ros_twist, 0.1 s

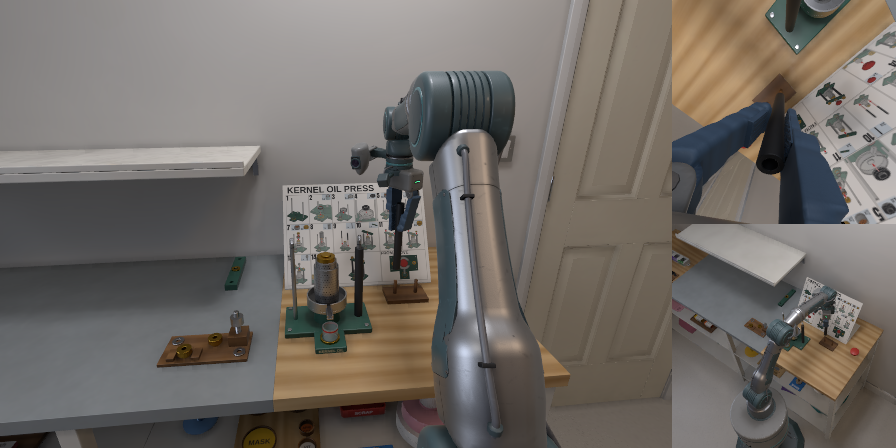R 630 -54 205, 1 0 -100, 86 50 0, 17. Base. Camera -180 167 515, 93 -8 -35, -9 -100 -1

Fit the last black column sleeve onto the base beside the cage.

twist: {linear: {x: -0.034, y: 0.111, z: 0.082}, angular: {x: 0.00, y: 0.00, z: 0.61}}
gripper: {position: 0.009}
cmd_vel: {linear: {x: 0.000, y: 0.000}, angular: {z: 0.00}}
